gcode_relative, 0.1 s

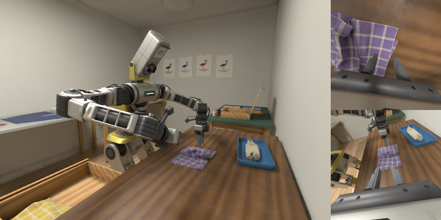R 406 -284 975, 1 89 -45, 100 -1 0, 30. L 419 67 844, 0 0 -100, 4 100 0, 46. Base. Camera 666 -860 1203, -46 87 -17, 89 46 0

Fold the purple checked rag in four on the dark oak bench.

T2 G91 G1 X0.8 Y-1.2 Z-9.2
